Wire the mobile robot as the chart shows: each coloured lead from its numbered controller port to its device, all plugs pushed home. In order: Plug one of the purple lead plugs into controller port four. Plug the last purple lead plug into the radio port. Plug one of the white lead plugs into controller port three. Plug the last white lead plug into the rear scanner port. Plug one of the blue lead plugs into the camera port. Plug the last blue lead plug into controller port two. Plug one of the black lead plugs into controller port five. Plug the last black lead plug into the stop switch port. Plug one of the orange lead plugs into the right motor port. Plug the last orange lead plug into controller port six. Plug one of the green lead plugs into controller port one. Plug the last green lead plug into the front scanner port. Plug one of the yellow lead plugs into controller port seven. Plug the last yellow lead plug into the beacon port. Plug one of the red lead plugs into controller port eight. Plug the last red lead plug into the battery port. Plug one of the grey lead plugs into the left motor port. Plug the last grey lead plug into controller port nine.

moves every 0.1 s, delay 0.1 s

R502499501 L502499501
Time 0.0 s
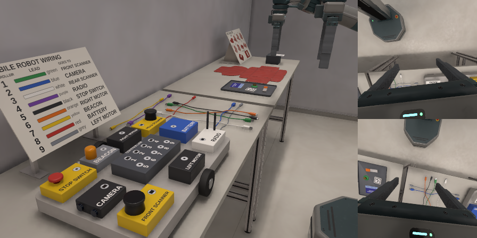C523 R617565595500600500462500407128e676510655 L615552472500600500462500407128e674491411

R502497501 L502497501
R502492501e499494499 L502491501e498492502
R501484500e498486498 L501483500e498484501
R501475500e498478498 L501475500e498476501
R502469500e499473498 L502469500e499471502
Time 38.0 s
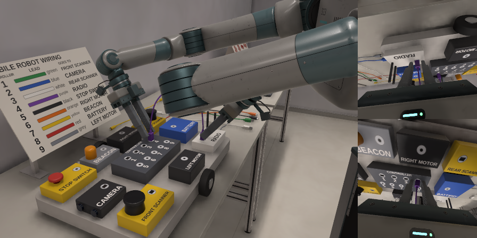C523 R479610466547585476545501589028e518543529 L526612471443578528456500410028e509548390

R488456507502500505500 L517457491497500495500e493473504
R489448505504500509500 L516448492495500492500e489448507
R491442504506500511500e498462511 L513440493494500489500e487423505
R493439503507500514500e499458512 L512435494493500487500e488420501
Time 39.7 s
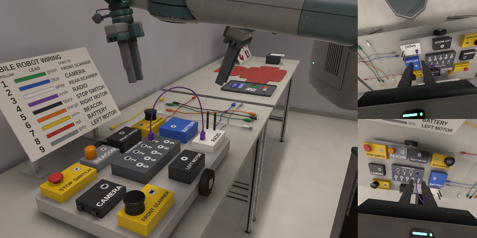C523 R471565471517598490545501589028e518513537 L536565466471595514455499411028e504501390

B499495500
B497487500
B495478501
B493469501
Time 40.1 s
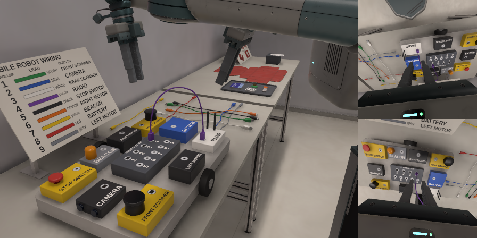C523 R472566474518598490545501590028e519513542 L537565470471595514455500411028e506501395

B491460500
B489452500
B488446501
B487441501
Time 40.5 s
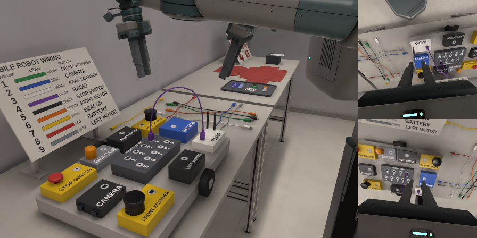C523 R476565491518598490544501590028e523513555 L542565486471595514455499411028e509501408

B486438501
B485435501
B484433501
B484433500
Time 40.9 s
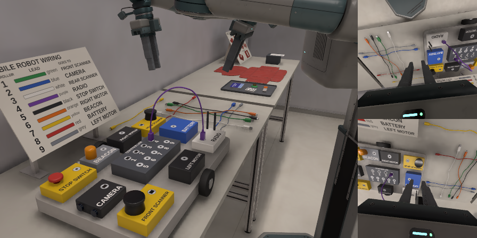C523 R483566517518598490544501590028e529513580 L549565513471595514456499410028e516501433

B485435500
B486437501
B487441501
B488447501
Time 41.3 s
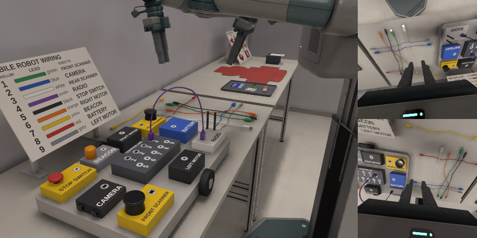C523 R491566547518598490544501590028e538513613 L557565543470595514456499410028e525501466

B490453500
B491460500
B493469501
B495478501
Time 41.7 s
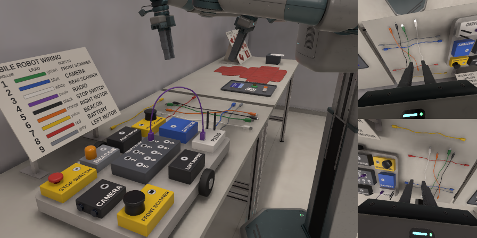C523 R495566563518598490544501590028e541513627 L561565559470595514456499410028e529501480

L501499496 B497487500
hold
hold
hold
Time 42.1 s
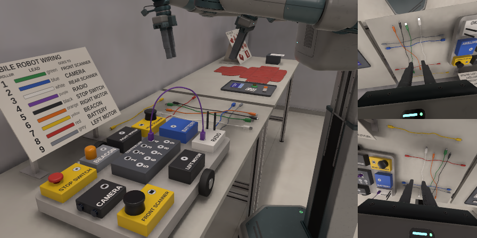C523 R496566567518598490544501590028e543513633 L562565563470595514456499410028e531501486

hold
hold
hold
hold
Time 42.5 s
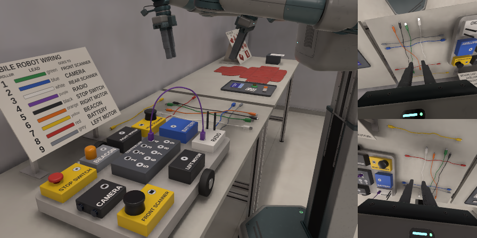C523 R496566567518598490544501590028e543513633 L562565563470595514456499410028e531501487

hold
hold
hold
hold
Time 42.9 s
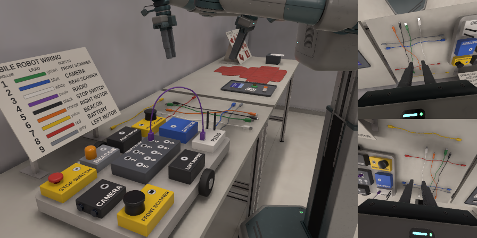C523 R496566566518598490544501590028e543513633 L562565562470595514456499410028e531501487

hold
R500503501 L502504498499500498500
R498509502501499501500 L502511496498500496500
R494519506502498503500 L503523493496499492500
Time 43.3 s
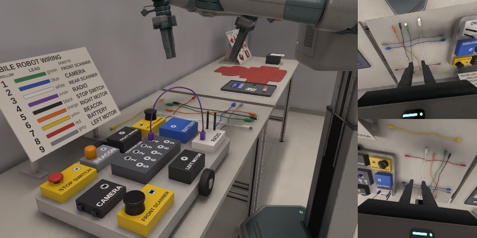C523 R496566567518598490544501590028e543513633 L562566562471595513456499410028e531502487

R490529509502497504500 L504535490494499487500
R487538513503496505500 L505547488492498483500
R485544516503496506500 L505554486491498480500
R484546517504496508500 L505557486490498477500
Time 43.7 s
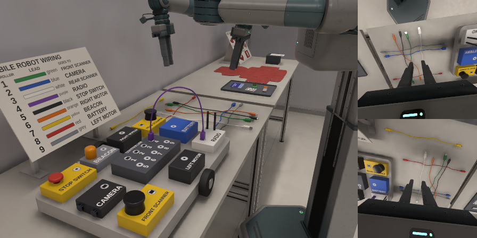C523 R492576570514599493541501591028e543518634 L563578560486599506457499410028e529511484

R484546518504497508500e504518505 L506556485489499475500
R485544516504497509500 L507554485488499473500
R485542516504498509500 L507552486487499472500
R485541516504498510500 L506550486487499471500
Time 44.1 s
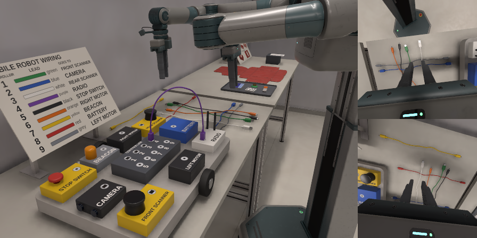C523 R486592576505600498537500593028e545524636 L565598555516598492458500409028e529528479

R485540516504499510500 L506549487487500470500
R485540516504499510500 L506549487487500470500
R486539515504499510500 L506548487487500471500
R487536514503499509500 L505545488487499473500
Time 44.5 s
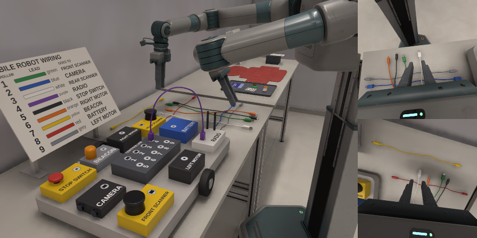C523 R481606582494600502536500593028e547531638 L566615551549584478459500409028e533545480

R489532512503499508500 L505540489489499476500
R491523509502499507500 L504530491492500482500
R494516506502499505500 L503520493495500488500
R497507503 L502510496497500495500
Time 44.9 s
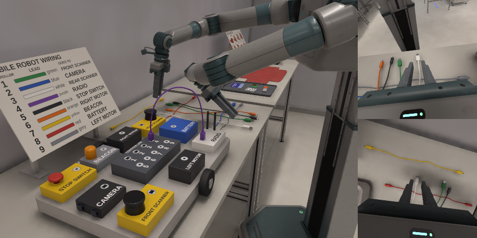C523 R477617586486599505535500594028e549536639 L567628548570564469459500409028e540560488

hold
hold
hold
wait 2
L506501496e499497500
